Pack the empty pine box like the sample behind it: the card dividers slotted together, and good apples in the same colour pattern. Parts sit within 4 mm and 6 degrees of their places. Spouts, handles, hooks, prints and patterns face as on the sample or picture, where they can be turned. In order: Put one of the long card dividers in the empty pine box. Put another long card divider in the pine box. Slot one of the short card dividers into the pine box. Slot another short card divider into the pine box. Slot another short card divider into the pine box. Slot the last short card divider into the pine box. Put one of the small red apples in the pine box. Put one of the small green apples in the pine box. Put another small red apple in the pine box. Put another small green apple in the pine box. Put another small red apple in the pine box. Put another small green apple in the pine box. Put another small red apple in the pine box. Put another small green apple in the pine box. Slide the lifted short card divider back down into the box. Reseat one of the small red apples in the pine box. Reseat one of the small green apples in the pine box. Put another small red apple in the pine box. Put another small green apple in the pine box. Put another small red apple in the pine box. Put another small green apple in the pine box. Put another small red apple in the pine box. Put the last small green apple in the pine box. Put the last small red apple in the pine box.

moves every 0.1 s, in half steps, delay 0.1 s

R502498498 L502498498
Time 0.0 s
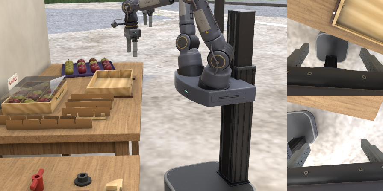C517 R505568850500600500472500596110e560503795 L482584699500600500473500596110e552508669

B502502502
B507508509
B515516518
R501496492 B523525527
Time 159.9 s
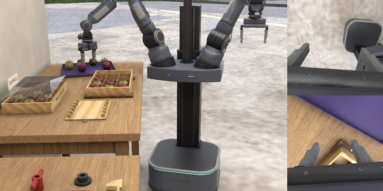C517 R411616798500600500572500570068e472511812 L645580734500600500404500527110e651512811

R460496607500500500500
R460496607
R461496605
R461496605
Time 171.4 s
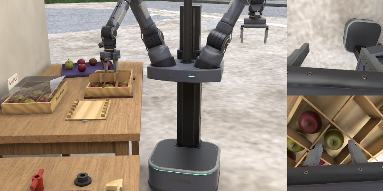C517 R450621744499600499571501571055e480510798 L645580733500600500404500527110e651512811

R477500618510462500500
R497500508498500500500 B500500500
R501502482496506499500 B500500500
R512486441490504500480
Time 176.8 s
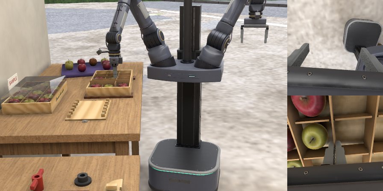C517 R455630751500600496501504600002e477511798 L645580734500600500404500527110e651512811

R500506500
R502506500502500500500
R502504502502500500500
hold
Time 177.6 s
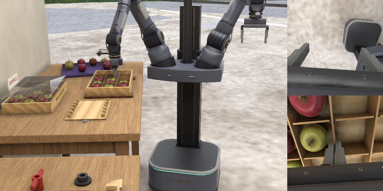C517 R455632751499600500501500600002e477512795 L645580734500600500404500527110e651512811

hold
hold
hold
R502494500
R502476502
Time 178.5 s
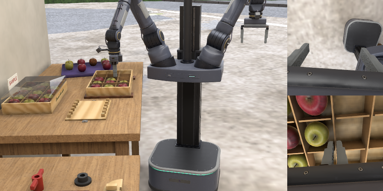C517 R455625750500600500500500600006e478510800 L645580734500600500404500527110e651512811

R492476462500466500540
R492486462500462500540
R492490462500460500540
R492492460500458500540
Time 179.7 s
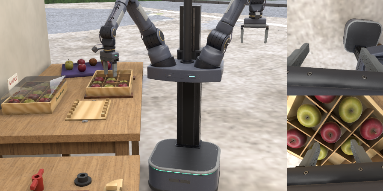C517 R450619726500600501432500573066e473517787 L645580734500600500404500527110e651512811

hold
R500500500500500502500
hold
hold
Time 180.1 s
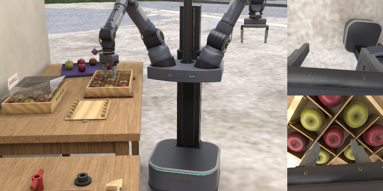C517 R450621724500600500430500572066e473519785 L645580734500600500404500527110e651512811

R499506504500500500491
R499514504
R499520504
R500518502
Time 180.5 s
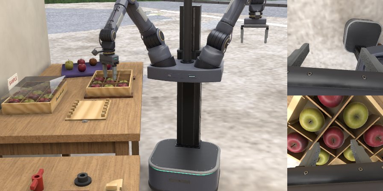C517 R450622724500600500430500571066e472519784 L645580734500600500404500527110e651512811

R500512502
hold
hold
hold
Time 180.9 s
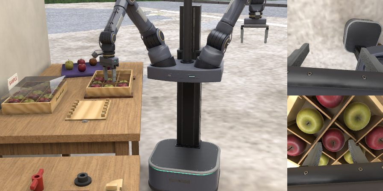C517 R450625724500600500430500571057e472520783 L645580734500600500404500527110e651512811

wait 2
R502500502
R502506502
R502510502
R500512502
R500510500
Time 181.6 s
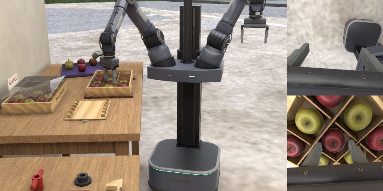C517 R450626724500600500430499571057e472520783 L645580734500600500404500527110e651512811

R500510500
R500510502
R500512502
R500512502
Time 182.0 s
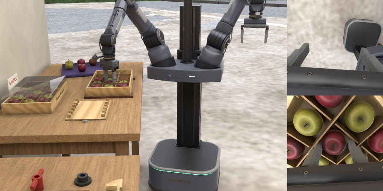C517 R450629724500600500430500571057e471521782 L645580734500600500404500527110e651512811

R500512502
R500510502
R500510502
R502510502
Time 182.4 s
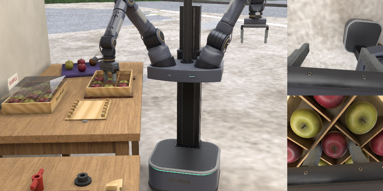C517 R450631724500600500430500571057e471522780 L645580734500600500404500527110e651512811

R502510502
hold
hold
R500498502498500500491
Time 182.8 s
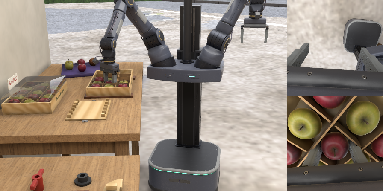C517 R450633724500600500430499572057e470523780 L645580734500600500404500527110e651512811

hold
hold
hold
hold
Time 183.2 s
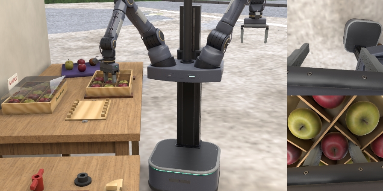C517 R450633724500600500430500572054e470523780 L645580734500600500404500527110e651512811

hold
R502498502500500500493
hold
R500498502500500500504
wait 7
R502478502
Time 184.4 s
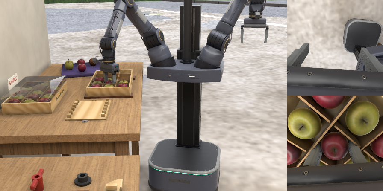C517 R450633724500600500430500572054e470523780 L645580734500600500404500527110e651512811

R500456502
R498434502
R493426505
R471434516
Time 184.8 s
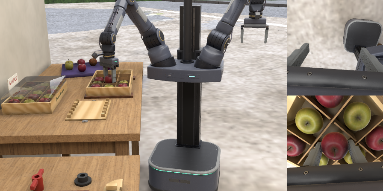C517 R449624724500600500430500572054e472520783 L645580734500600500404500527110e651512811

R446456532
R424480544
R413494551
R408506554
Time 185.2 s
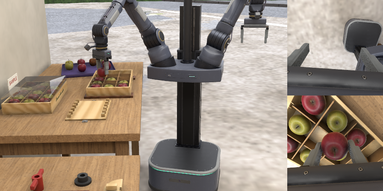C517 R440616729500600500430500571054e471517790 L645580734500600500404500527110e651512811

R408510554
R408514554
R410516552
R415522549
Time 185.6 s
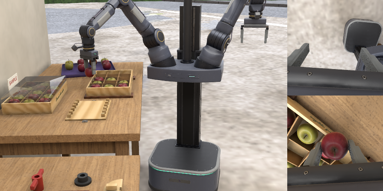C517 R421618740500600500430500571054e464521793 L645580734500600500404500527110e651512811

R426528543
R446542534
R464550522
R482548511
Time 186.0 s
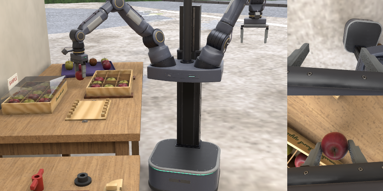C517 R406624748500600500430500572054e457527793 L645580734500600500404500527110e651512811

R495538505
R500520502
hold
hold
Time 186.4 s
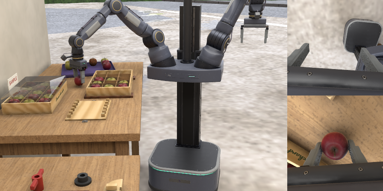C517 R403633750500600500430500572054e454531791 L645580734500600500404500527110e651512811

hold
hold
R502498500
R504498501
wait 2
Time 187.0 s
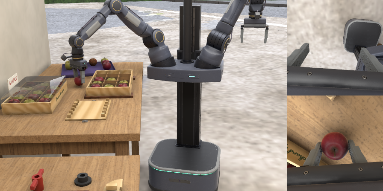C517 R403633750500600500430500572054e454531791 L645580734500600500404500527110e651512811

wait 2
R502502502
R502506502
R502510502
R502508500
R502508500
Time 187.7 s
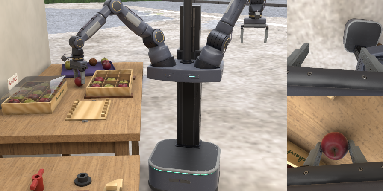C517 R403634750500600500430500572054e454531791 L645580734500600500404500527110e651512811

R502498502
hold
hold
hold
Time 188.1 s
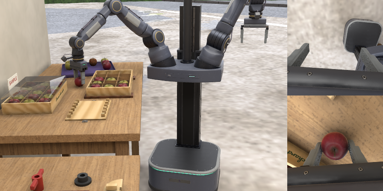C517 R403635750500600500430500572054e454531791 L645580734500600500404500527110e651512811

hold
hold
R500498500500500500514
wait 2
R502498502
hold
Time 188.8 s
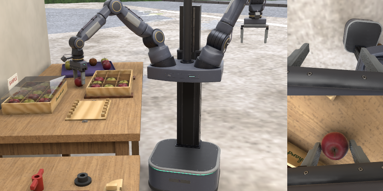C517 R403635750500600500430500572061e454532791 L645580734500600500404500527110e651512811

hold
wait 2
R500498500500484500500
R500498500500468500500
R500498500500462500500
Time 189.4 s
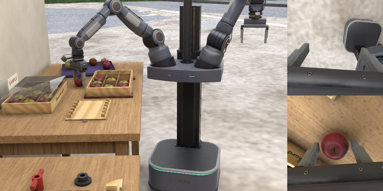C517 R403634750500600500427500569068e453532791 L645580734500600500404500527110e651512811

R498498500500462500500
R500498500500462500500
R500498500500462500500
R502498502500476500500
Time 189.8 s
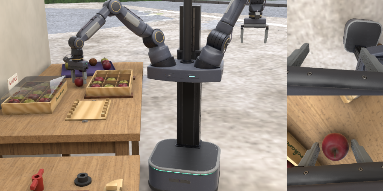C517 R403634749500600500412500547068e452532792 L645580734500600500404500527110e651512811

hold
hold
R502498502500500500480
hold
hold
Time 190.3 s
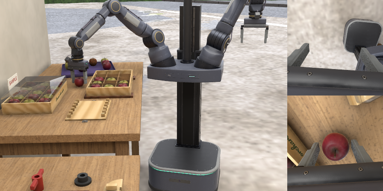C517 R403634749500600500407500537068e452533792 L645580734500600500404500527110e651512811

hold
hold
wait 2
R500498500500500500495
hold
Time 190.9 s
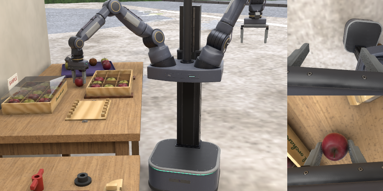C517 R403634749500600500407500537052e452533792 L645580734500600500404500527110e651512811

hold
R502498502
hold
hold
hold
R501498504
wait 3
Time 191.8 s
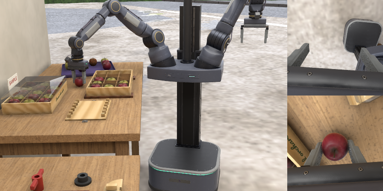C517 R403634749500600500407500537052e452533792 L645580734500600500404500527110e651512811

R502478502
R504454499
R522434489500504500500
R544432477500508500500
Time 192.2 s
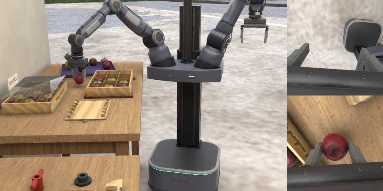C517 R403630749500600500407500537052e453531793 L645580734500600500404500527110e651512811

R571442465500516500500
R586456455500524500500
R597468451500528500500
R597476449500528500500
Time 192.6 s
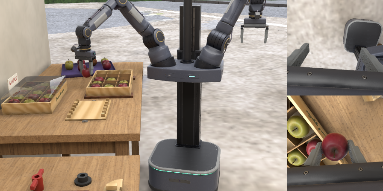C517 R416619743500600500412500547052e461523794 L645580734500600500404500527110e651512811

R597480451500528500500
R599484449498528498500
R593490452498526498500
R584502457500522500500
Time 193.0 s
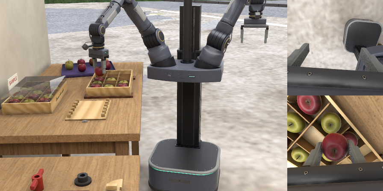C517 R438615731500600500424500565052e469518791 L645580734500600500404500527110e651512811

R564524468500514500500
R542542480500506500500
R521548493
R506540499
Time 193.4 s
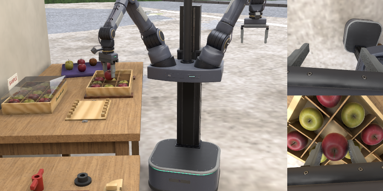C517 R450621725500600501430500571052e473518786 L645580734500600500404500527110e651512811

R500522502
hold
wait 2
R500500502
R500506502
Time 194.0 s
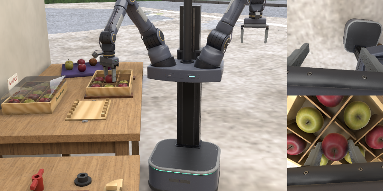C517 R450625724500600500430500571052e472520783 L645580734500600500404500527110e651512811

R500510502
R502510502
R500510502
R500510502
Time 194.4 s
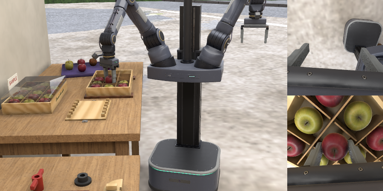C517 R450627724500600500430500571052e472520782 L645580734500600500404500527110e651512811

R500510502
R502510500
R502512502500502500500
R500510502
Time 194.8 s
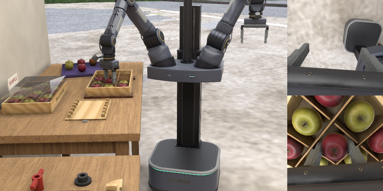C517 R450629724500600500430500571052e471521781 L645580734500600500404500527110e651512811

R500510502
R500510500
R502510502
R500510502498500500510
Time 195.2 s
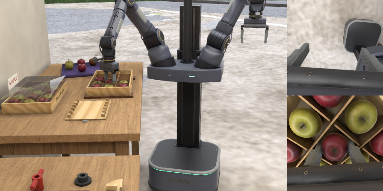C517 R450632724500600500431500572052e471523780 L645580734500600500404500527110e651512811

R500506502498500500503
hold
hold
hold
